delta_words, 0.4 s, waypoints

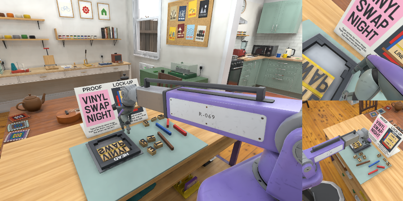R -133 474 721, 18 94 -28, -54 33 78, 28, tips 15 15 122, 15 80 123, 6 36 87, -8 32 78, -18 32 70. Base. Camera 550, 0 38 92, 100 -1 0

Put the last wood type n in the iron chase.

R right 80 away 97 tipaway 6 tipleft 4 close 1t500500501i500499500m500500500r500500500l500500500 B500500500
